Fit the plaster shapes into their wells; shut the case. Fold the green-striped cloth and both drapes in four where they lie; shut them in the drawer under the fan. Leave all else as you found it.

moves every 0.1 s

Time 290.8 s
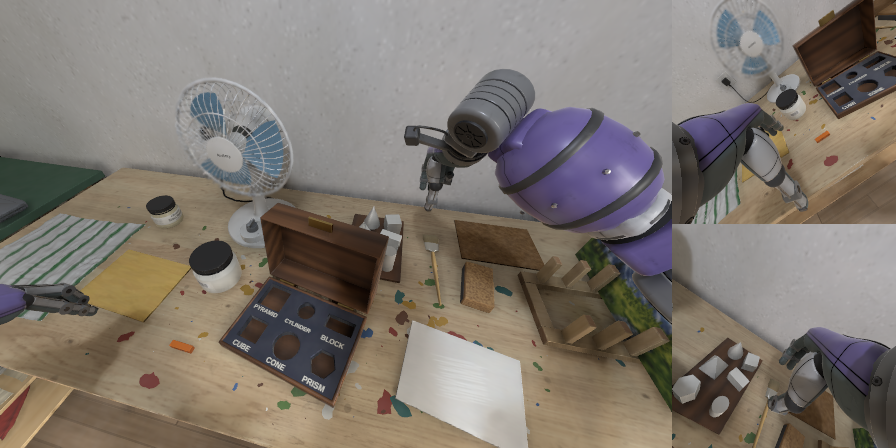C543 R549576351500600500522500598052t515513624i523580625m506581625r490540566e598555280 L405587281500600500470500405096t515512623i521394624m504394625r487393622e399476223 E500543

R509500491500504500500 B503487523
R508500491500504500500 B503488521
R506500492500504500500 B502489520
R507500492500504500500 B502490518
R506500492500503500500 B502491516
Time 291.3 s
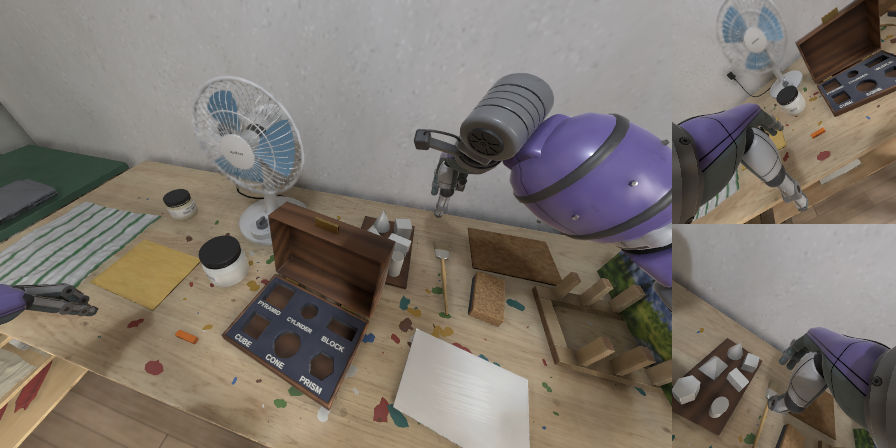C543 R553576346499600501530500596052t515513624i523580625m506581625r490540566e601555278 L404587281500600500470500405096t515512623i521394624m504394625r487393622e399476223 E500543

R504500494500502500500 B501492514
R504501495499502500500 B501493512
R504500495499502499500 B501495510
R502500496500502499500 B501496507
R500500498 B500497505
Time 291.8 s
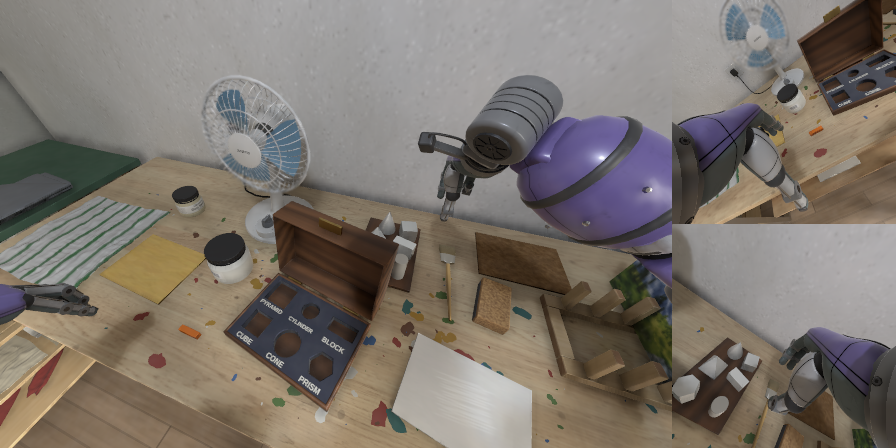C544 R555576343500600500533500594052t515513624i523580625m506581625r490540566e603555277 L404587281500600500470500405096t515512623i521394624m504394625r487393622e399476222 E500543

hold
hold
hold
R500500501
hold
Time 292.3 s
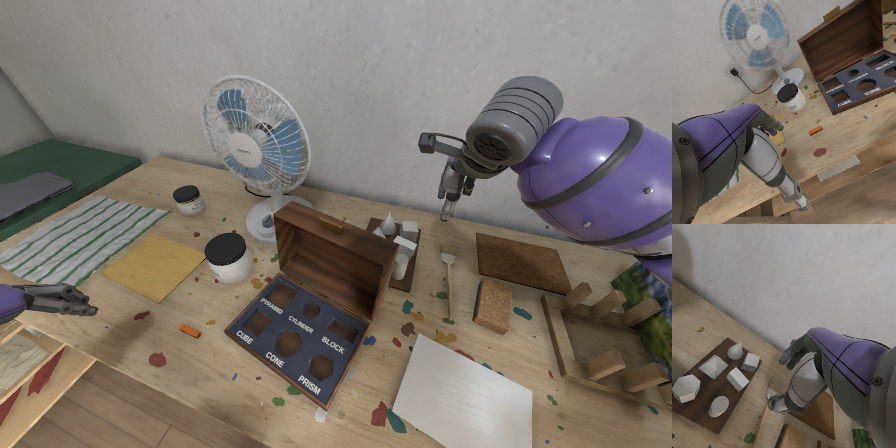C544 R555576343500600500533500594052t515513624i523580625m506581625r490540566e603555277 L404587281500600500470500405096t515512623i521394624m504394625r487393622e399476222 E500543

hold
hold
R497505499500497501500m500499500
R493511498500494502500t500501500m499500500
R490517496500492503500t500506500i500498500m500498500r500500499
R487521495501490504500t500502500m500498500r501500500
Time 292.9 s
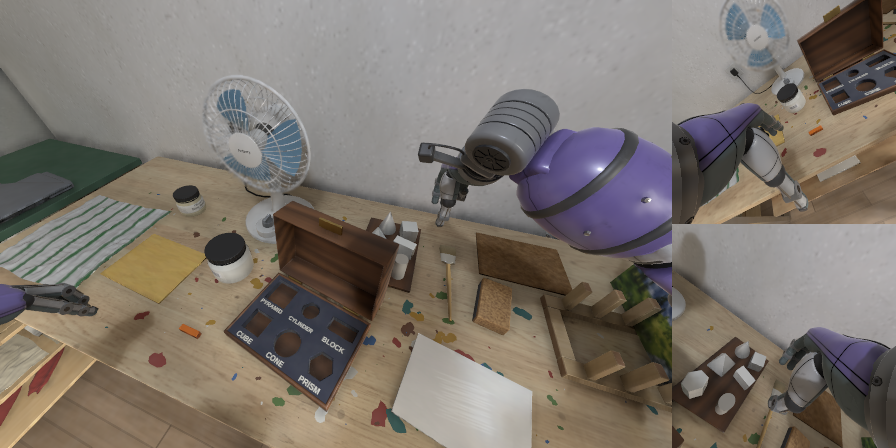C544 R552580343498600500526501597050t515515624i523580625m506580625r490540566e604557275 L404587281500600500470500405096t515512623i521394624m504394625r487393622e399476222 E500543

R486523495501488505500t500506500i500497500m500497500r500500499
R486524495501488505500t500499500m500498500r500500501
R486523496500489505500
R486523496500488505500t500499500
R488520496501489504500
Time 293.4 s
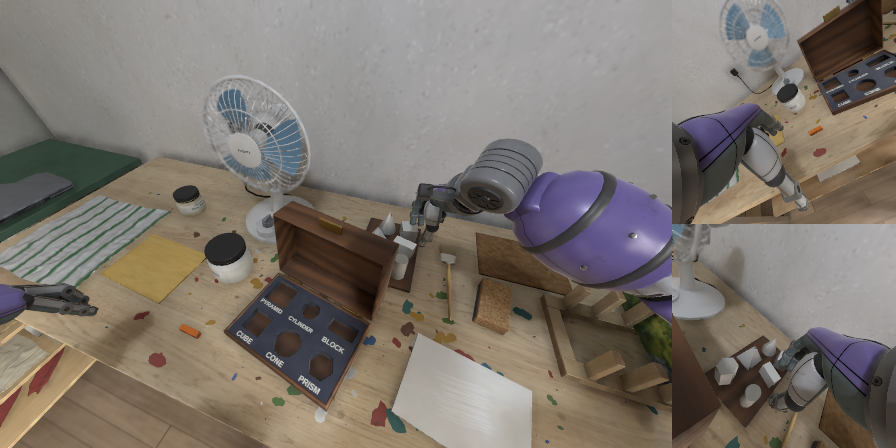C544 R545592340489599500505501600046t515517624i523577625m506577625r490540567e606562269 L404587281500600500470500405096t515512623i521394624m504394625r487393622e399475222 E500543

R490517496501491504500r500500499
R492512497500494503500i500499500m500499500
R494509498500496502500
hold
R499502500
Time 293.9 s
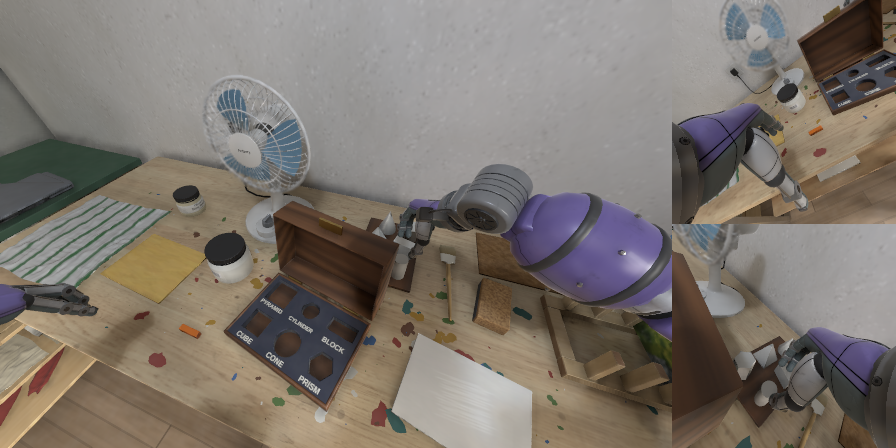C544 R540598339485599499494500600044t515517624i523576625m506576625r490540566e607565267 L404587281500600500470500405096t515512623i521394624m504394625r487393622e399475222 E500543

hold
hold
R500505500
R499511500
R499517501500499500500
R499520501
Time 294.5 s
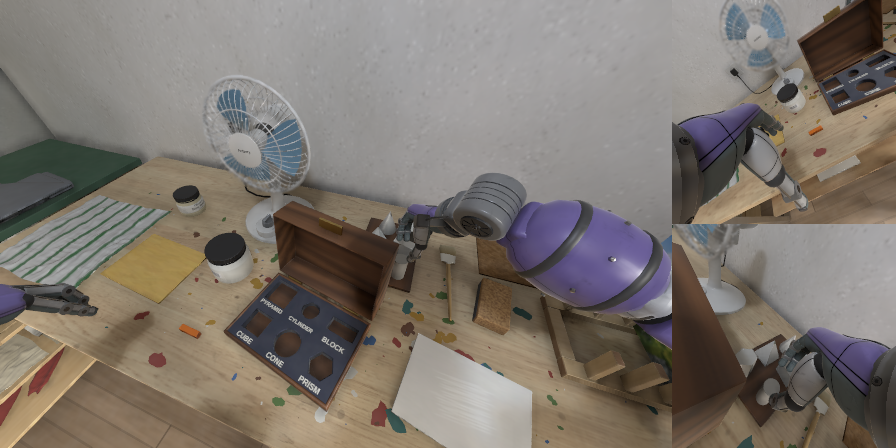C544 R540603339485599499494500600044t515517624i523576625m506576625r490540566e606566266 L404587281500600500470500405096t515512623i521394624m504394625r487393622e399476222 E500543

R499522501
R499522500
R499520500
R500517500
R500512500
